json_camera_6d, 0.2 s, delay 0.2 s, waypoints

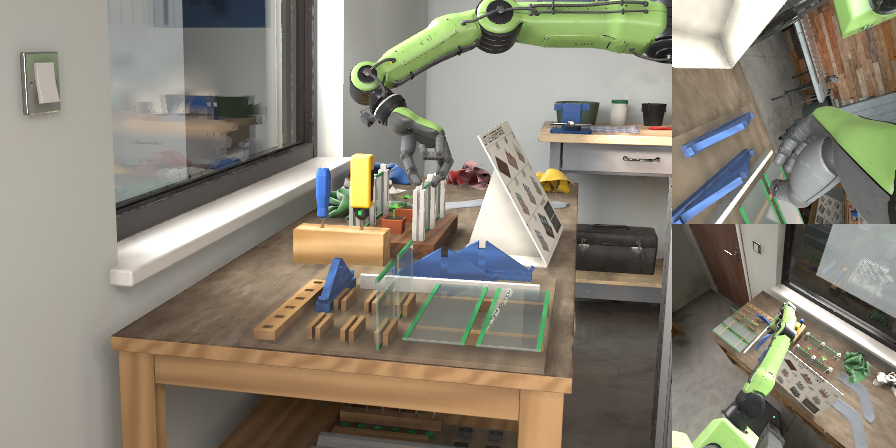R 169 -84 1726, 3 94 -35, 100 -2 2, 16, tips 15 31 124, 23 62 125, 7 62 126, -10 40 66. Base. Camera 451, 0 -98 -19
{"arm": {"position": [0.169, -0.084, 1.726], "rotation": [-0.013, 0.347, 0.938, 1.000, -0.019, 0.021], "gripper": 0.016, "thumb": [0.015, 0.031, 0.124], "index": [0.023, 0.062, 0.125], "middle": [0.007, 0.062, 0.126], "ring": [-0.010, 0.040, 0.066]}, "base": [0.000, 0.000, 0.000]}

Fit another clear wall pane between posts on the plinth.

{"arm": {"position": [0.168, -0.084, 1.726], "rotation": [-0.008, 0.344, 0.939, 1.000, -0.020, 0.016], "gripper": 0.016, "thumb": [0.015, 0.032, 0.124], "index": [0.023, 0.061, 0.125], "middle": [0.007, 0.063, 0.126], "ring": [-0.010, 0.040, 0.066]}, "base": [0.109, 0.000, -0.004]}
